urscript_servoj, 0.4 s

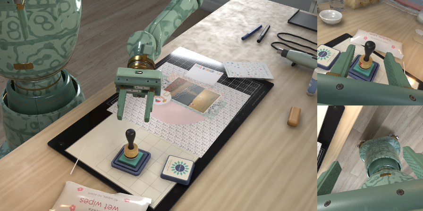R joints 138 9 -91 100 -93 108 -124, 411 28 268, 0 0 -100, 0 -100 0, 110. L joints -45 96 32 132 -10 -40 115, 555 319 117, 92 -23 -31, -25 -97 -1, 52. Torso joints 178. Camera 1183 267 681, -75 13 -65, 15 99 3
servoj([2.4086, 0.1550, -1.5832, 1.7425, -1.6234, 1.8834, -2.1660]) # right
rq_move(0) # right
servoj([-0.7864, 1.6763, 0.5626, 2.3049, -0.1789, -0.6985, 2.0077]) # left
rq_move(133) # left
set_torso([0.178])

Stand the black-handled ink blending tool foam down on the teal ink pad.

servoj([-0.7198, 1.4286, 0.6155, 2.4200, 0.0919, -0.6141, 1.5710]) # left
